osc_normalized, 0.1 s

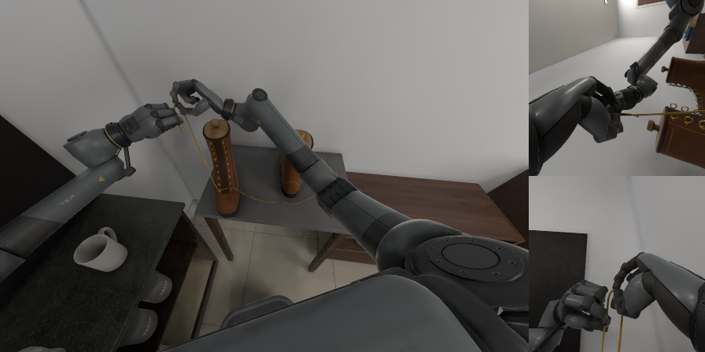R 649 97 387, -5 98 -19, 53 18 83, 0, tips 17 40 108, 24 51 109, 6 45 65, -13 42 58. L 634 98 342, 62 -72 -31, 37 62 -69, 0, tips 17 -40 108, 24 -50 109, 6 -44 72, -13 -40 64. Base. Camera 125 -20 631, 62 -17 -76, -27 -96 0

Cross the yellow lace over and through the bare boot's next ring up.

[0.000, 0.000, 0.000, 0.000, 0.000, 0.000, 1.00, 0.000, 0.000, 0.000, 0.000, 0.000, 0.000, 0.000, 0.000, 0.000, 0.000, 0.000, 0.000, -0.008, -0.004, 0.000, 0.000, 0.000, 0.000, 1.00, 0.000, 0.000, 0.000, 0.000, 0.000, 0.000, 0.000, 0.000, 0.000, 0.000, 0.000, 0.000, 0.000, 0.000, 0.000]
